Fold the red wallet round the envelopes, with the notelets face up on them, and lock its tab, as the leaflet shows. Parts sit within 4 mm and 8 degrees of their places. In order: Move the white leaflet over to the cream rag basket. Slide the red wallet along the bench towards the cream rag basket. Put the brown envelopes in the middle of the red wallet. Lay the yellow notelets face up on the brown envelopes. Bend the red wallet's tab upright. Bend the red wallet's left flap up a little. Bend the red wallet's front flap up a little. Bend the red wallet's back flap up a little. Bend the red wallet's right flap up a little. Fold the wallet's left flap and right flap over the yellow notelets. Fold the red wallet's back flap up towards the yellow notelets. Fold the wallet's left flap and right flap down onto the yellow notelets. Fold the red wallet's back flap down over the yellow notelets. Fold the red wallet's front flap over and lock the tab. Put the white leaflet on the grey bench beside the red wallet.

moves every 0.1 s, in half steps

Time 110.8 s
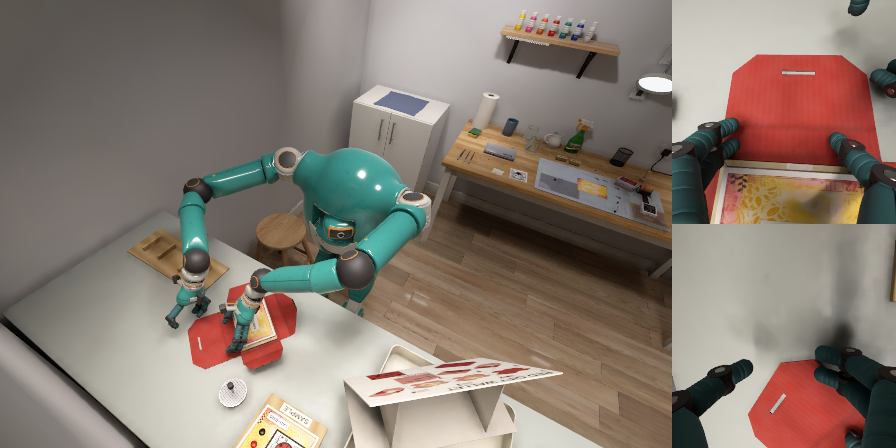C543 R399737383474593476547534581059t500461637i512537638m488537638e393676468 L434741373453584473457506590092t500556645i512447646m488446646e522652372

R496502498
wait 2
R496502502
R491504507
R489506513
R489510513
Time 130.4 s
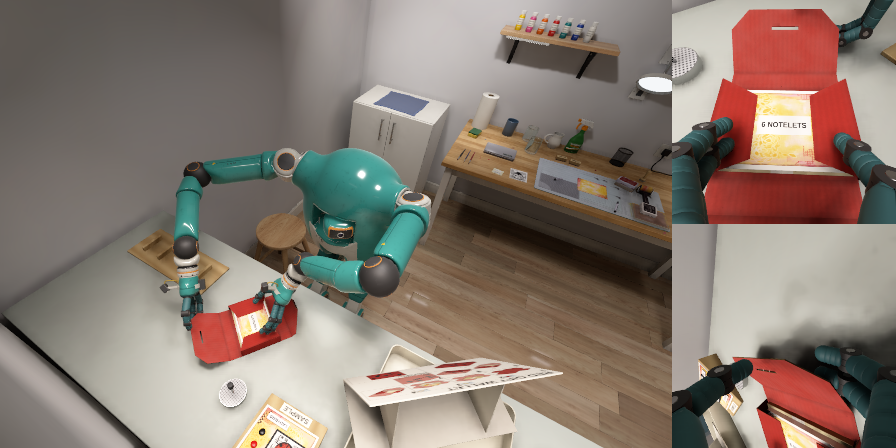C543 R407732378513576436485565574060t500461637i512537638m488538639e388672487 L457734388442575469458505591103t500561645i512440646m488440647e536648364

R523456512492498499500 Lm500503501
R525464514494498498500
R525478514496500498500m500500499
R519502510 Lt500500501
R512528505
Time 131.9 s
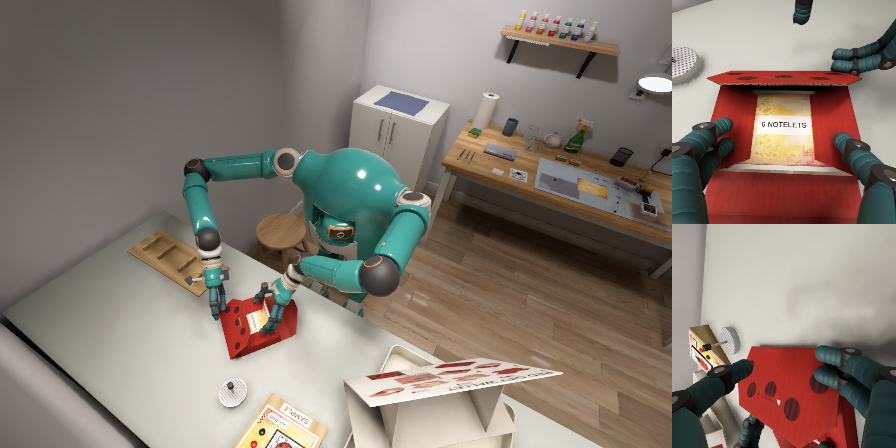C543 R425731386517578440478562575059t500461637i512537638m488537638e388670489 L457734388442576469458505591103t500561646i512440646m488440647e536647364

R530498500525470508500m500502500
R526504502523472508500 Lt500500499
R520506502517480507500
R514508501512486505500
R510508501508492503500 Lm500503500
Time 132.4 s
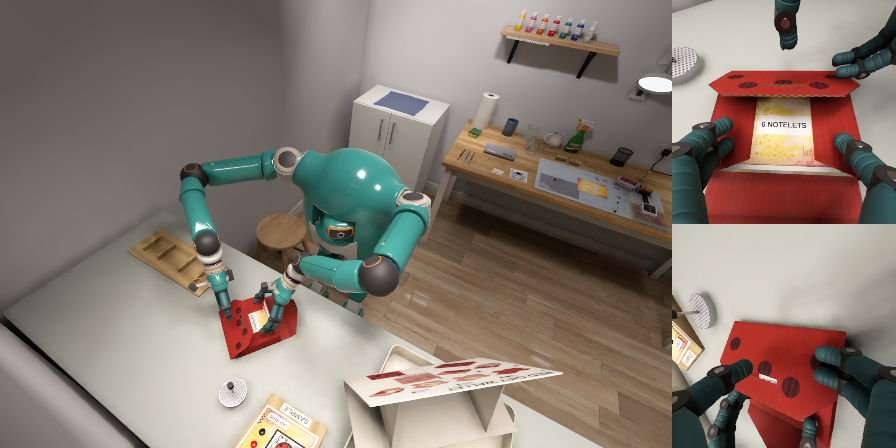C543 R431731387522589460457546577059t500461637i512537638m488536637e389668478 L457734388442576469458505591103t500561645i512440646m488440647e535647364

Lt500499501
Rm500504502
Lm500504501
Rm500505502
hold
R506508502
R508506505m500506502 Lt500499501
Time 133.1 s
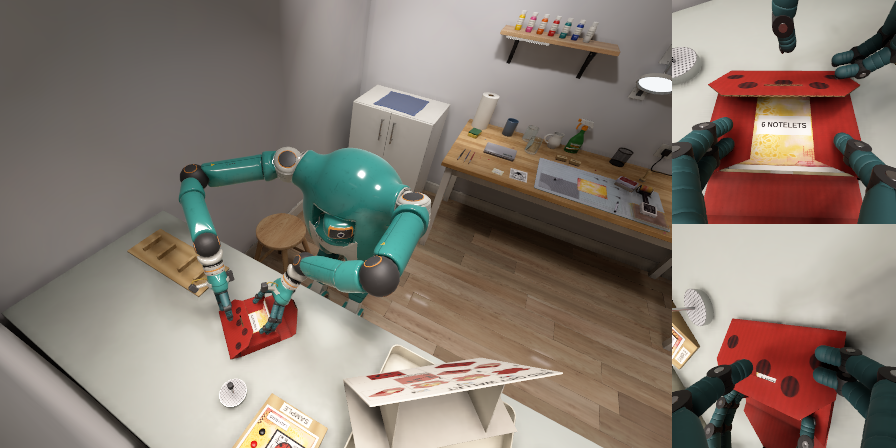C543 R431731387521590461455544577059t500461637i512537638m488536638e389668477 L457734388442576469458505591103t500561645i512440646m488440646e536647364

R512506505
R514506505m500507502
R514506505
R515506507
R515508507m500508502
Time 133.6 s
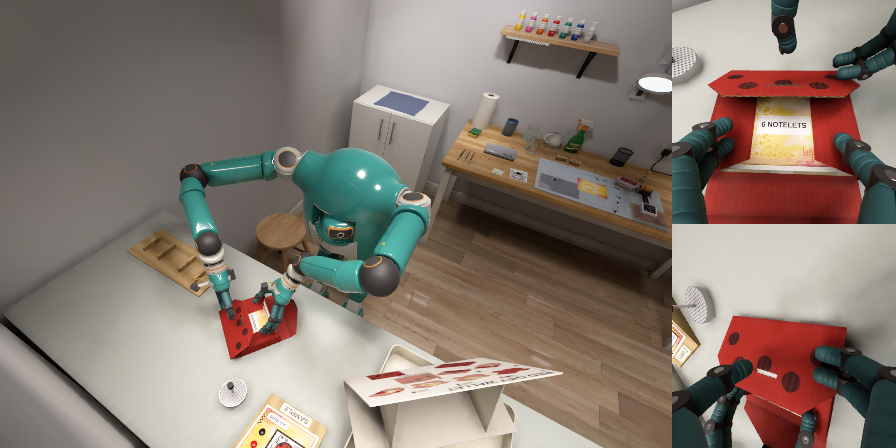C543 R433730388521590461454544577059t500461637i512537638m488536638e389668477 L457734388442576470458505591103t500561645i512440646m488440646e536647364

R515508507
R515510507m500509502
Lm500504502
hold
Rm500510503
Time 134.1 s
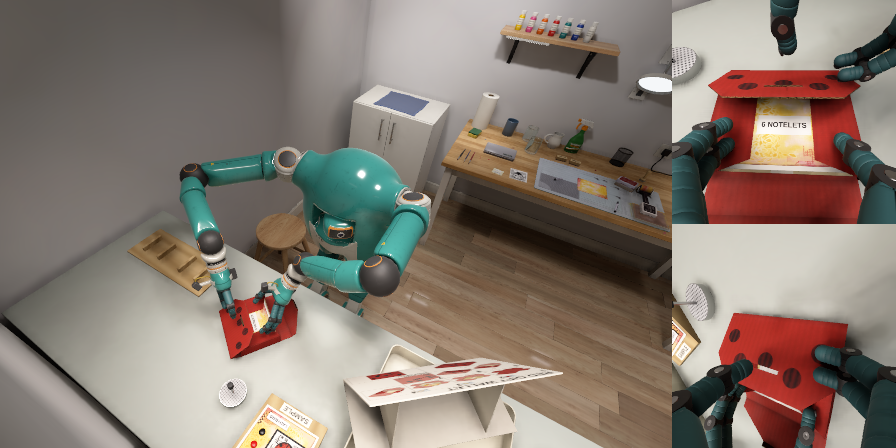C543 R433729388521590461454544577059t500461637i512537638m488536637e389668477 L457734388442576470459505591103t500561645i512440646m488440647e536647364

Lm500504501
Rm500511503
R508508503
R504504500m500511503
R494498498
R482492495500506496500t500501499i500498498m500506500 Lt500499501
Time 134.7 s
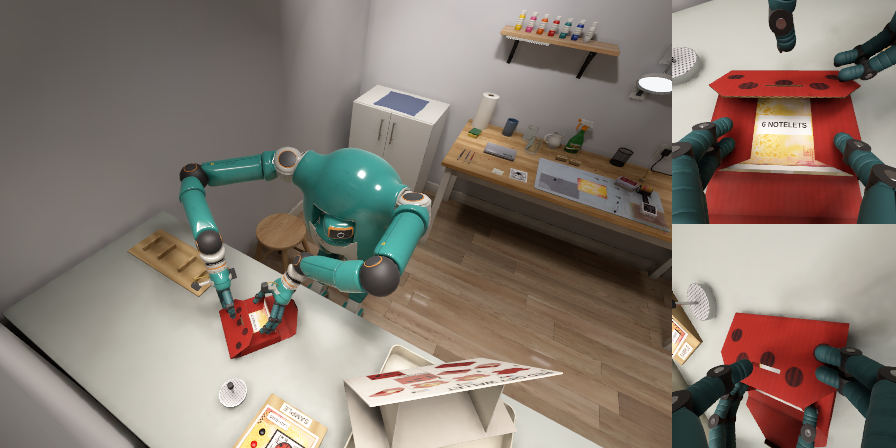C543 R433728388522590462455544578061t500461637i512537638m488541640e389667477 L457734388442576469458505591103t500561646i512440646m488441647e536647364

R468488497501514490500t500505493i500495493m500491492
R458484501503526484500t500505493m500486491
R451486506506536478500i500496494m500492493 Lm500504500
R449488510506542472500i500496498m500496497
R453490512507548468500i500496499m500497499
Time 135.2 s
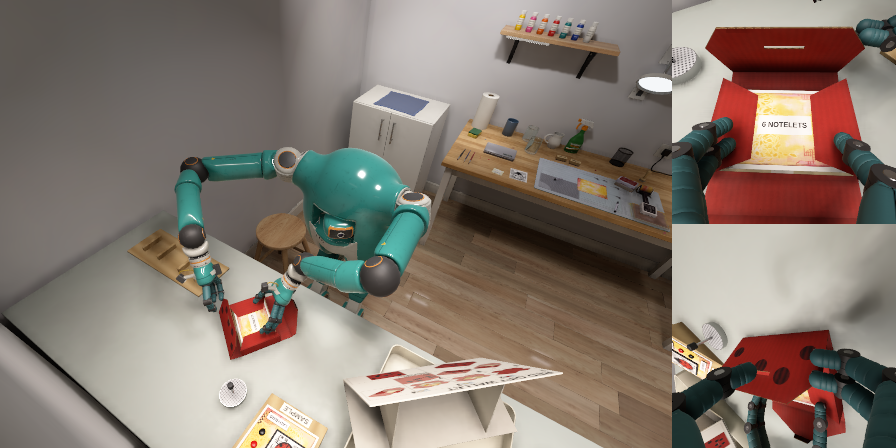C543 R422724389527587459488546588047t500466630i512531631m488530631e388665484 L457734388442576470459504591103t500561646i512440646m488442647e536647364

R461490513507552468500t500501499
R477494514509556465500t500502500i500498500e497486534
R491498517509560461500t500503500m500499500e497486534 Lt500498500m500502500
R499500516509564459500t500504500e497488538 Lm500502501
R501502518512566457500t500500501i500499500m500499500e499490534
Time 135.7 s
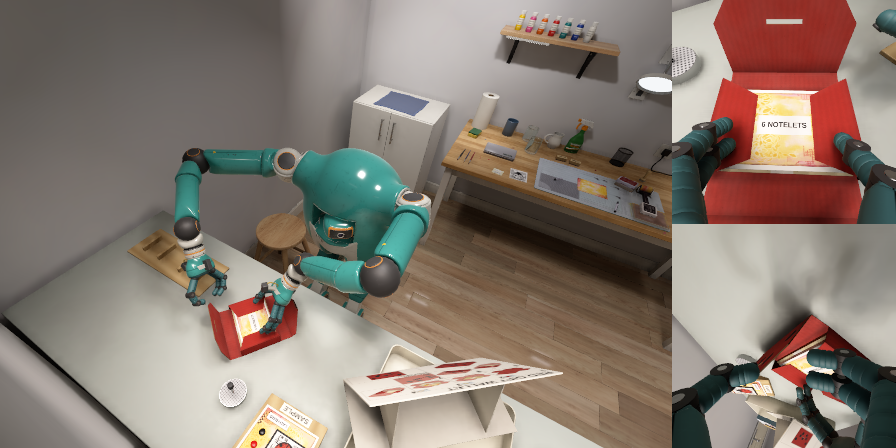C543 R418723393530581450551531580041t500470630i512528631m488528631e387663494 L457734388442576470459504591103t500561645i512440646m488441646e536648364

R501496516512566457500t500502500m500500499 Lm500502501
R503498516512566457500m500500499 Lm500502501
R503502514509556463500m500501500
R501500510506542472500
R500502506503524484500m500500501 Lm500501500
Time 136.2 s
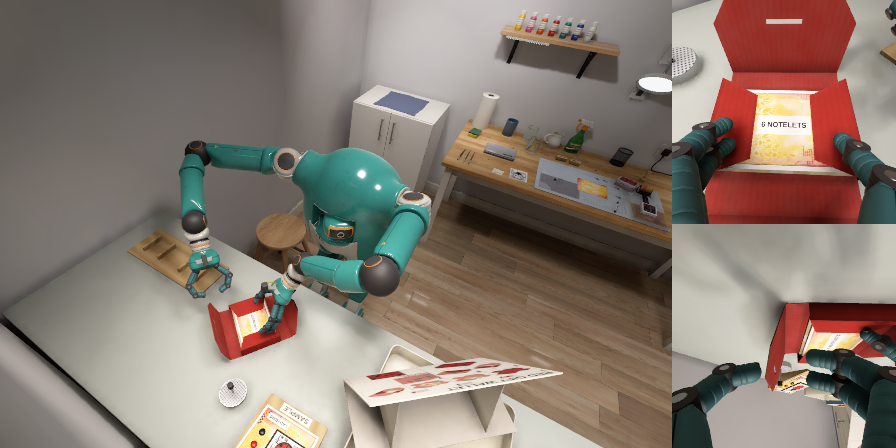C543 R419722397527577442589504546040t500471630i512527631m488528630e387659501 L457734388442576470458505591102t500560645i512440646m488441647e536647364

hold
hold
Lm500501501
hold
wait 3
R499508492502500496500t500502500m500499500
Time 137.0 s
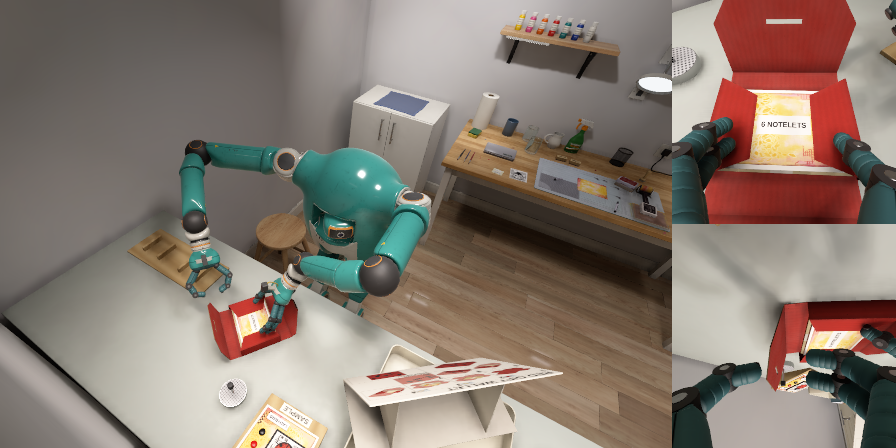C543 R419722397527576441589503545040t500471630i512527631m488528631e387659502 L457734388442576470458505591102t500560645i512440646m488441647e536647364

R497516486505502492500t500503499i500498499m500498499
R496524482505502490500t500503500i500497500m500496500
R496528478505500488500t500504500i500495500m500495500
R500530478505500492500m500495500 Lt500500501m500501500
R506528478t500503500i500495500m500495500 Lm500501500
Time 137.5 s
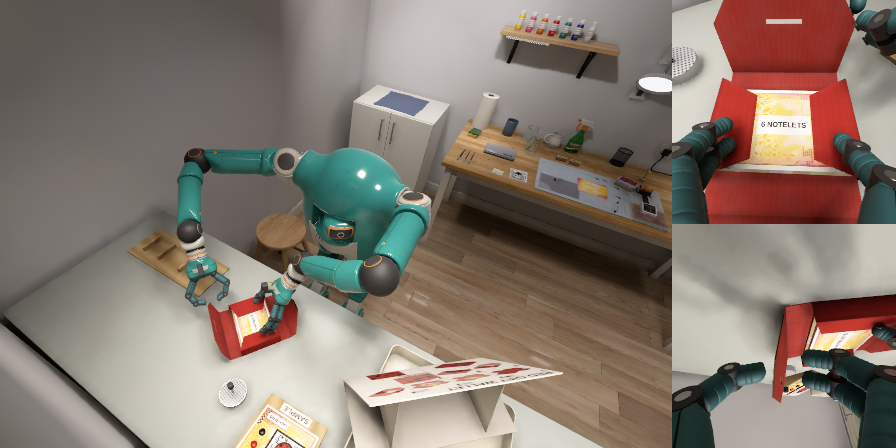C543 R419728392533576444590494544031t500475630i512523630m488523631e387665496 L457734388442576470458505591102t500560645i512440646m488441647e536647364

R510526481t500503500i500495500m500495500 Lm500501500
R507522483i500495500m500495500 Lm500499500
R503516490t500503500i500495500m500495500
R500508496t500503500i500495500m500495500 Lt500499500
Rt500504500i500495500m500495500
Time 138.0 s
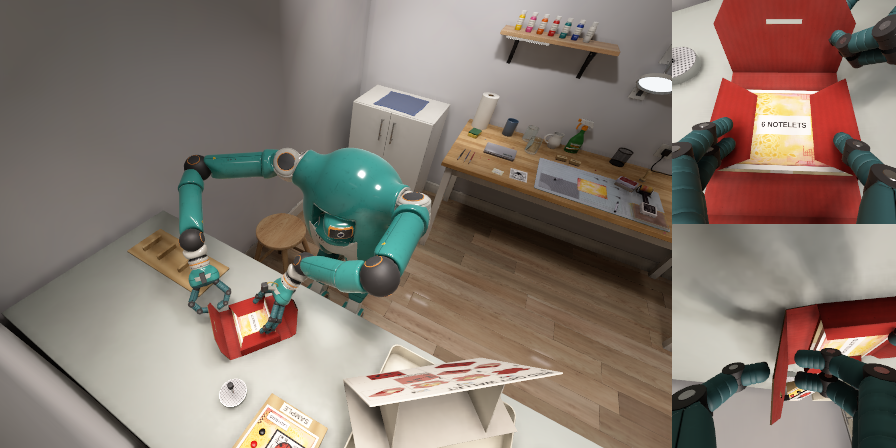C543 R421732389532576444590494544021t500479630i512517630m488516631e387669492 L457734388442576470459504591103t500560646i512440646m488441647e536647364

Rt500504500i500495500m500495500
Rt500504500i500495500m500495500
Rt500504500i500495500m500495500
Rt500504500i500495500m500495500
Rt500505500i500495500m500495500
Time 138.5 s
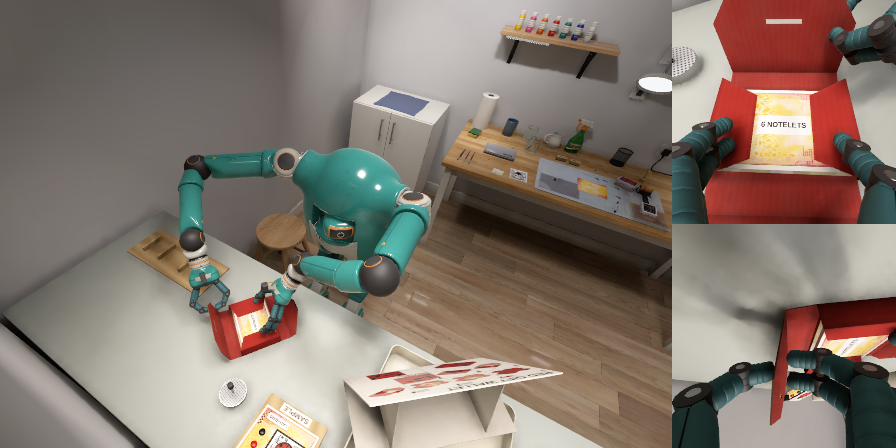C543 R421732389532576444590494544008t500485630i512510630m488509631e387668492 L457734388442576470459505591103t500560645i512440646m488441647e536647364

R502498500500500502500t500505500i500495500m500495500
R506496502498500504500t500505499i500496500
R512494505495500510500t500505499i500497500
R517492507493500513500t500501498i500499499m500499499 Lt500500501
R521490508493500513500t500503497i500497498m500497498
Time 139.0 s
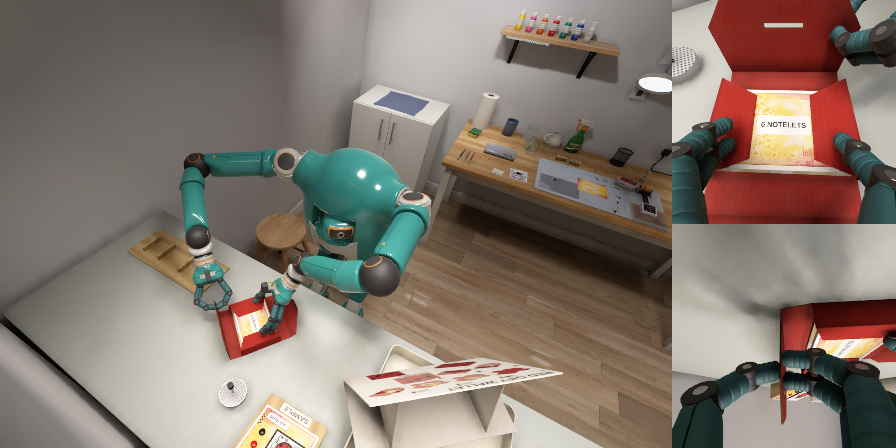C543 R423731391527577442590502544000t500489630i512506631m488505631e387667494 L457734388442576470459504591103t500560645i512440646m488441647e536647364

R521488510493500513500t500506495i500495496m500494496e500484504
R521490510493500515500
R523490512493500515500t500507496i500495498m500493496 Lt500500499
R525492512495500514500t500507496
R525496512495500514500 Lm500499500
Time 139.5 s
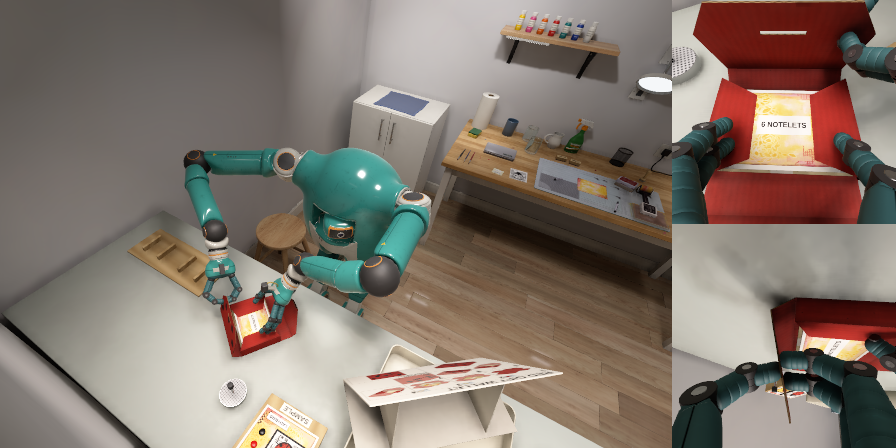C543 R429728393517576437588517544000t500489629i512503630m488505631e387665495 L457734388442576470459505591103t500561645i512440646m488440647e536647364

R525500512495500514500
R527504512493500511500m500492495 Lt500500501
R527506512493500511500
R525508512495500512500
R523510512497500510500e503518490
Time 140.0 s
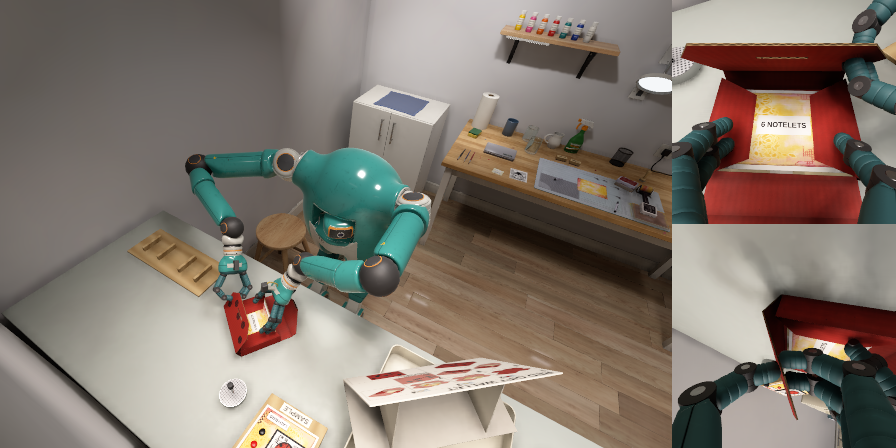C543 R435728396507572431585531542000t500488630i512503630m488506632e387670495 L457734388442576470459505591103t500561645i512440646m488440646e536647364

R521512510497502510500e501518490
R517512507497502508500 Lt500500501
R514510505498500504500i500498498m500489493
Lm500500501
hold
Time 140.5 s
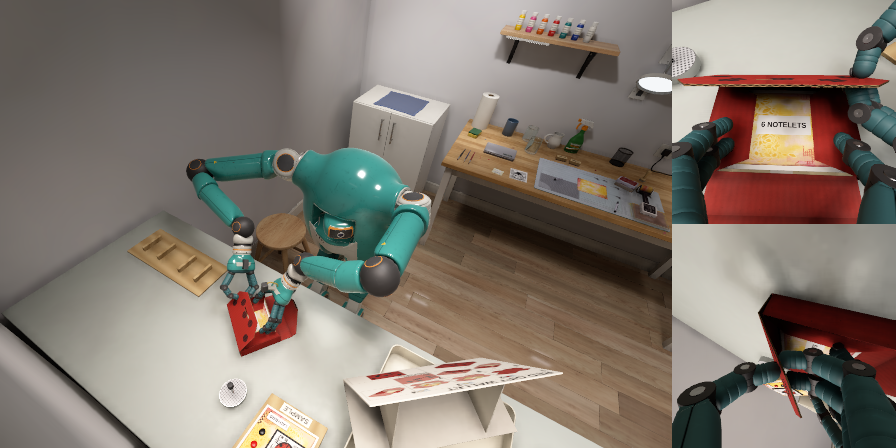C543 R438728398502570429583539540000t500488630i512503630m488507632e388673494 L457734388442576470459504591103t500561646i512440646m488440647e536648364

hold
Lm500501500
R498508500504500496500t500504498i500499499m500494496
R494506496505500492500t500500501i500499500m500499500
R489502493507500491500t500498500i500502500m500501500
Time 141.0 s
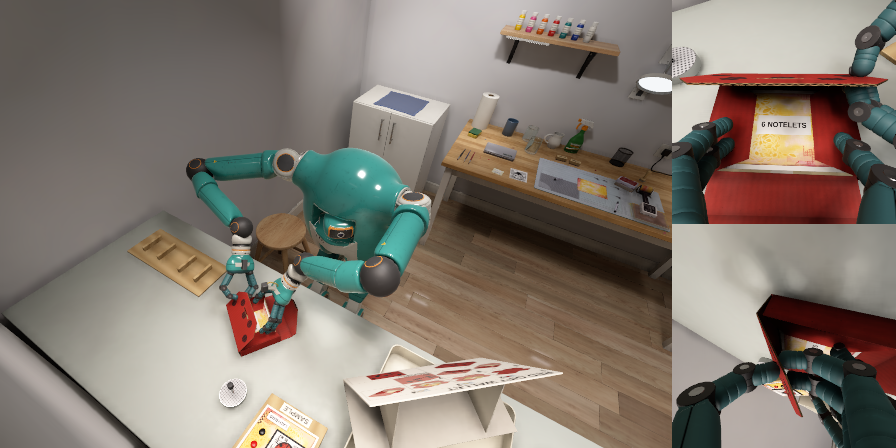C543 R438729398504571430584536541002t500487630i512503630m488508633e388673494 L457734388442576470459504591103t500561646i512440646m488440647e536647364

R483496489507500487500t500497500i500503500m500502500
R479494486507500485500t500496499i500505500m500504499
R479494488507500487500t500493500i500512500m500510499
R481496490507500489500t500488500i500516500m500514499
R481498490505500490500i500514500m500511499
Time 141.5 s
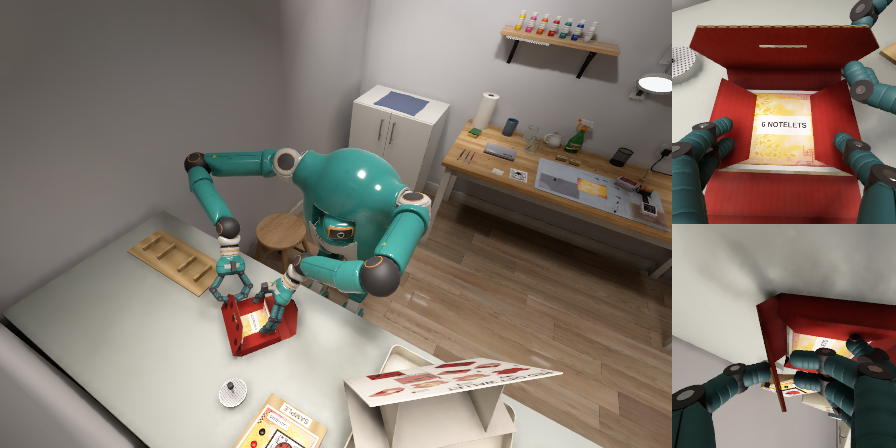C543 R433727395512574434587524543023t500477630i512516630m488518632e387667495 L457734388442576470459504591103t500561646i512440646m488440646e536647364

R483500491505500490500t500494500
R485500493505500492500t500501500 Lt500499499
R484492499502500494500
R485480513500500494500
R484468525
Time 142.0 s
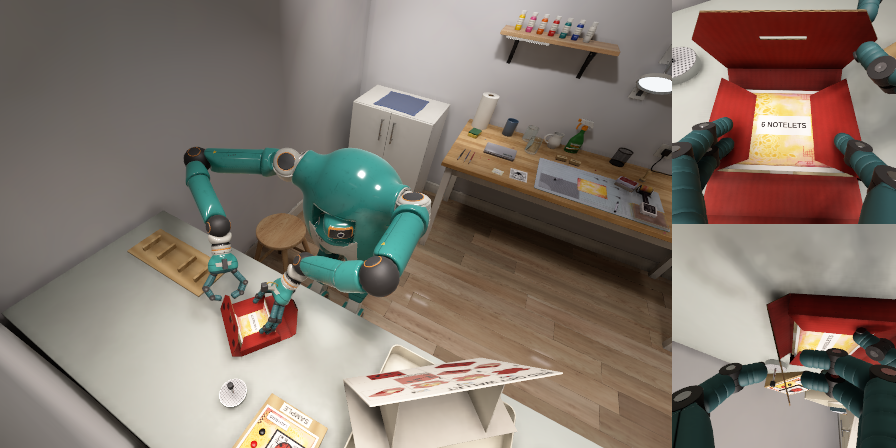C543 R429724396517575436589517543029t500476630i512522630m488523631e387663497 L457734388442576470458505591103t500561645i512440646m488440646e536648364

R485462531502498500500 Lt500499501
R480470524499490508500t500492501i500508501m500507500
R467490511494476522500t500488504i500514506m500514506
R454510498491462535500t500486507i500513507 Lt500499501m500502501
R445522487488452545500i500510506m500510506e500490502
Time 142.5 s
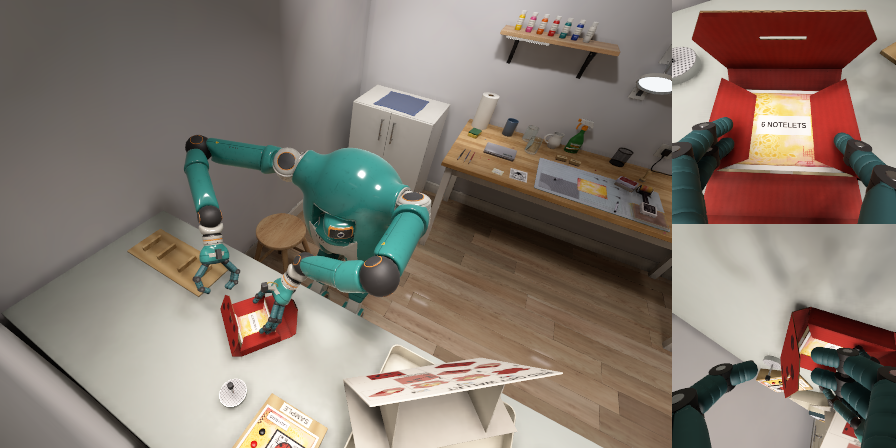C543 R421720400516575436573535559053t500464635i512534636m488535636e388655504 L457734388442576470458505591103t500561645i512440646m488440646e536648364

R443528483486448549500 Lt500499501
R448528480486448551500
R462528475488452549500 Lt500499501
R481524466488456543500
R495522457489458539500 Lt500499501
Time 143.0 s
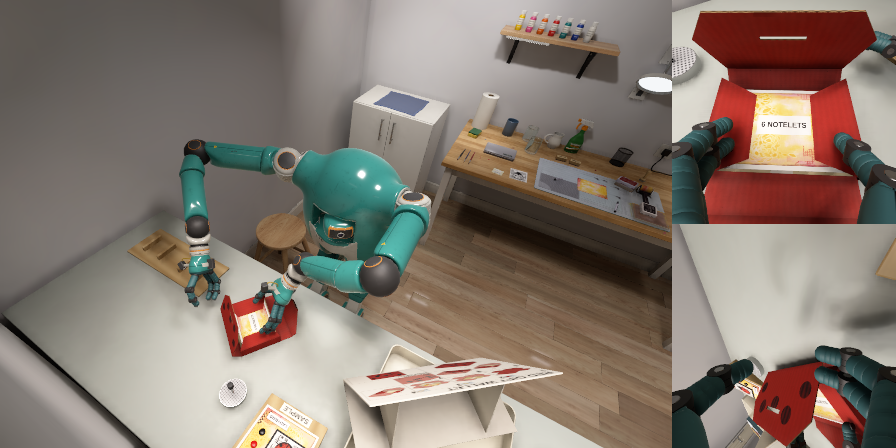C543 R412727393514574434520563575059t500462637i512537638m488538638e387658500 L457734388442576470459505591103t500561646i512440646m488440647e536648364

R504520454489460539500 Lm500502500
R505518458491466535500
R503514468494474526500
R502510480497484516500 Lm500502501
R501504490
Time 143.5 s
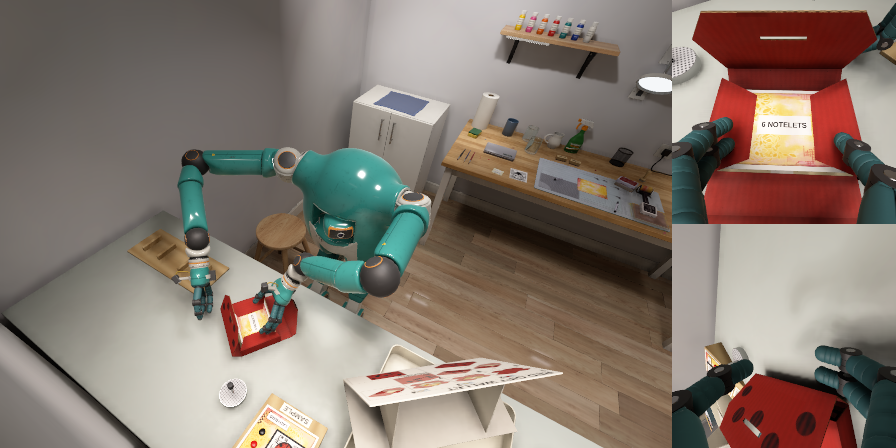C543 R413731384514573433486569571059t500462637i512537638m488538638e387663492 L457734388442576470459504591103t500561646i512440646m488440646e536648364

hold
hold
hold
R504510500
R510516501 Lt500498500
R518522501
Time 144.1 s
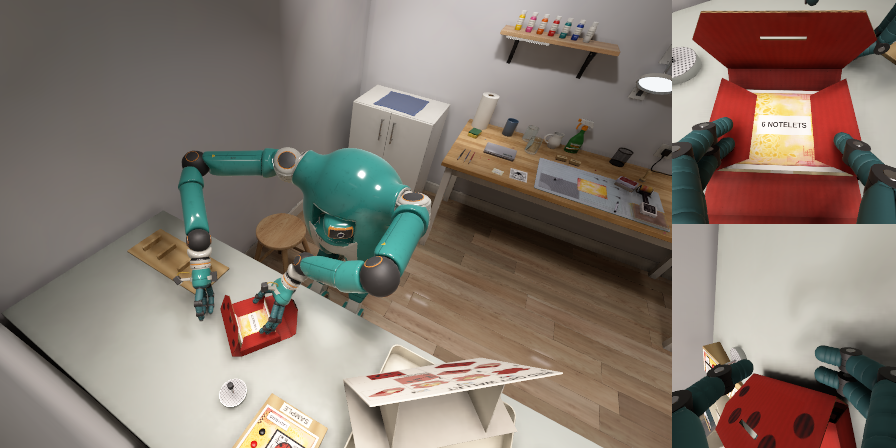C543 R414732384513573433486569571059t500462637i512537638m488538638e387664491 L457734388442576470459504591103t500561646i512440646m488440647e536648364

R520524504498502500500
R520520506e500510500
R520510506e500504498 Lm500503500
R518502503502500500500e500502498
R514498503506498500500
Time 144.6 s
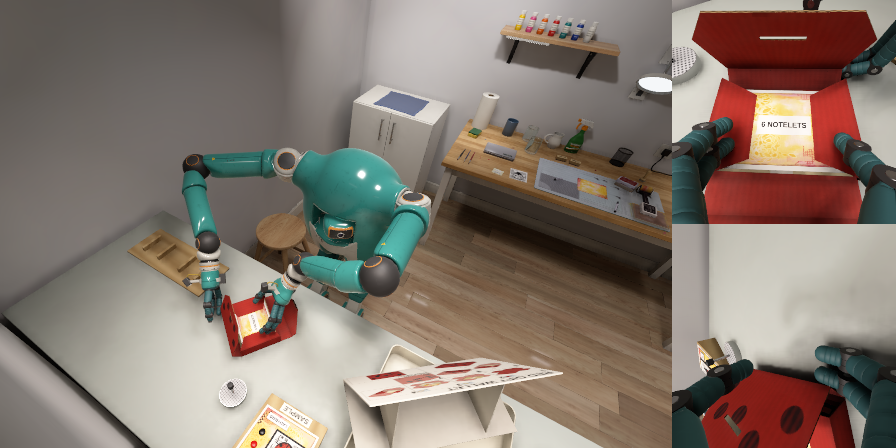C543 R419735386513572432487569571059t500462637i512537638m488538638e387667491 L457734388442576470458505591103t500561645i512440646m488440647e536648364

R514494499510492503500
R518494497516484503500 Lt500498501
R521496494522476506500
R521498494523474508500
R522498496521476508500 Lm500503501
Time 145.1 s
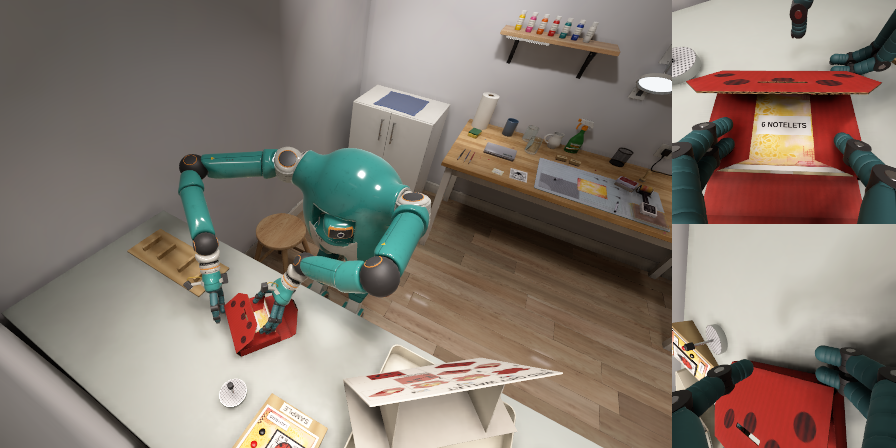C543 R424734386519582446472557577060t500462637i512537638m488539638e388662483 L457734388442576470459504591103t500561645i512440646m488440646e536648364

R518498496518478505500
R514500497514484505500m500498500
R510500499510490503500
hold
hold
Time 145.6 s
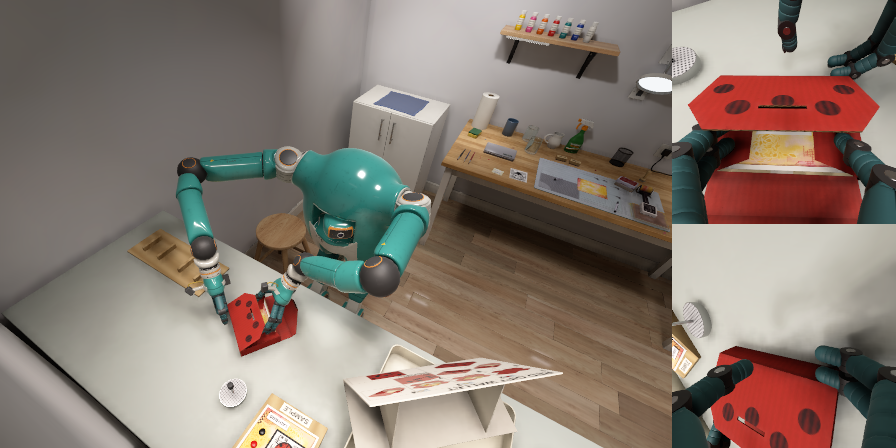C543 R428734386522588458459547578060t500462637i512537638m488539639e389661477 L457734388442576470459504591103t500561645i512440646m488440646e536648364

R500500498500500500500m500498499
Rm500497499
hold
R500498500502500500500
R502496500 Lm500503501
R504492498502498500500
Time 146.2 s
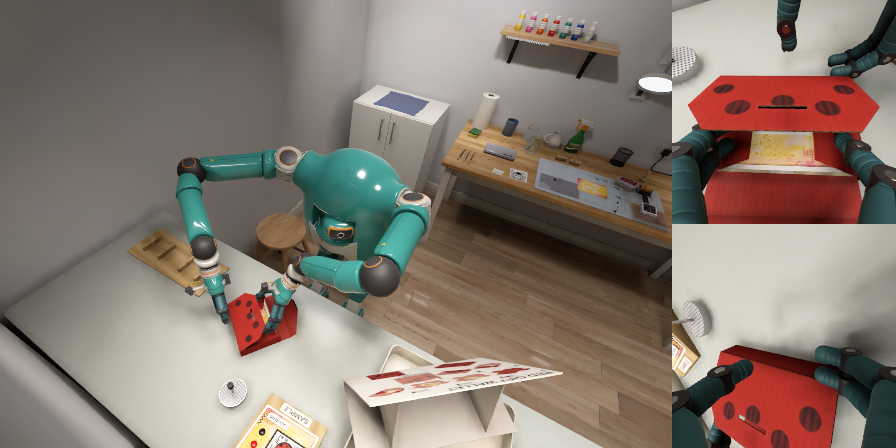C543 R428734386522589459459546578059t500462637i512537638m488538638e389661476 L457734388442576470459504591103t500561645i512440646m488440646e536648364

R504492498502498500500 Lt500497501
R506494500502498500500m500498500
R508498503
R510498503502498500500
R514500505504498500500m500500501
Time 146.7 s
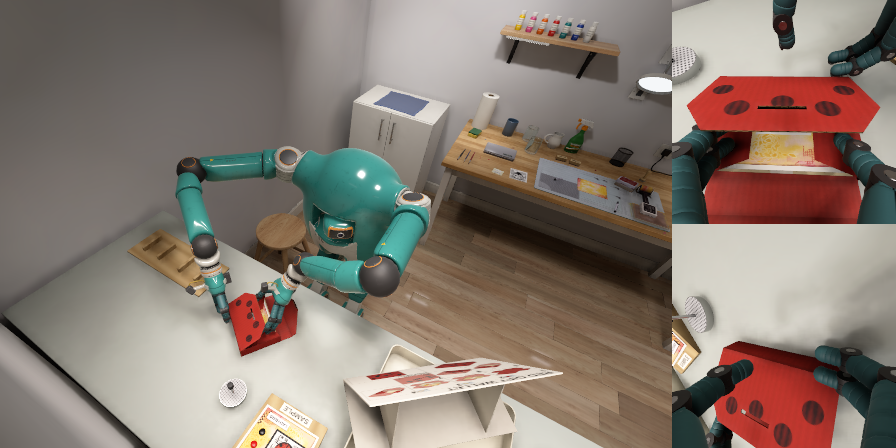C543 R429732386521589460456545578059t500462637i512537638m488537638e389660476 L457734388442576470459504591103t500561646i512440646m488440647e536647364

R515502507m500499500 L504510496498496496500
R516502505m500499500 L508504499t500501501i500497500m500500501
R512502503504498500500 L519496508500496498500t500503501m500499501
R510502501 L535488517t500496500i500506500m500504500e508486499
R508504501506498502500 L548472522502498502500t500496499i500506500m500503499e525474494
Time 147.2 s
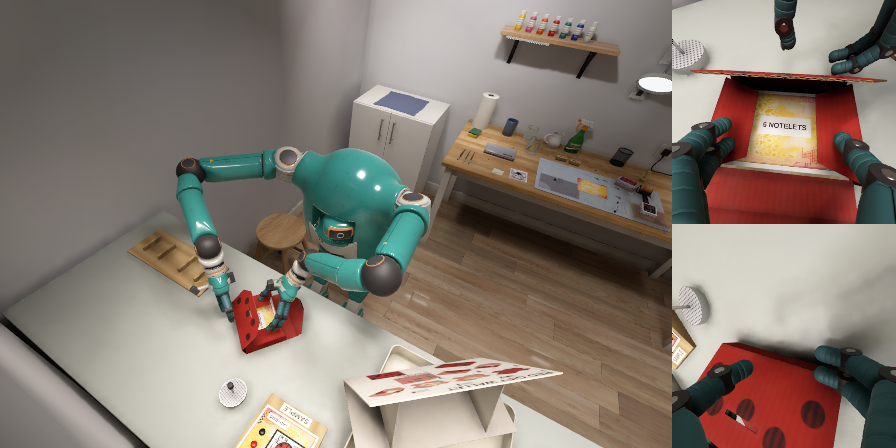C543 R432732387521590463454543578059t500461637i512537638m488537638e390660474 L463732390444576469457505590101t500559646i512441646m488442647e537646364

R508504505506498502500 L558460521508498503500
R508504503506500502500m500501500 L555462515520496500500t500498499i500505500m500503499
R512508503508500505500 L549474508532492497500t500498500m500504500
R514510501517500511500 L540486503545488494500
R516514499529500516500 L534494499553486492500m500501500e575476490
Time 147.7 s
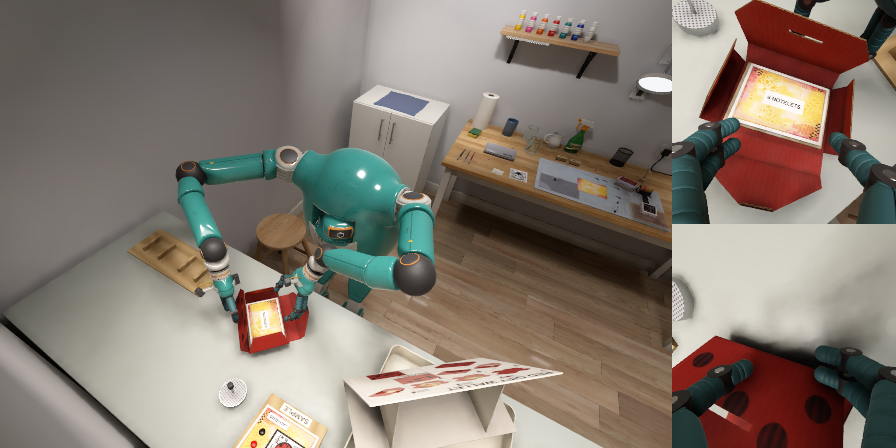C543 R435734388515595474451531582059t500461637i512537638m488538638e391660469 L476725394447584487450481584091t500555646i512447646m488447647e554639360

R518518496536500521500 L532498497557486491500t500492501i500508501m500508501
R516518495538500521500 L532498499557486491500t500498500i500501500m500501500
R512512497531502517500 L530496498555486492500t500496500i500504500m500504500
R510510501519502512500 L528498498553486492500t500502500i500497500m500497500e550508498
R504506502509500507500 L524500498547486492500t500502500i500497500e553526492
